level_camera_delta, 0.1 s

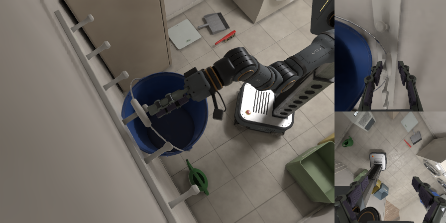R 476 727 1090, 0 100 0, 24 0 97, 106. L -72 574 202, -88 27 -39, -22 -96 -17, 42. Camera 2213, -8 94 32, 100 9 0

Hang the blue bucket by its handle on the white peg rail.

R500500500500500500500 L540486522501501499525
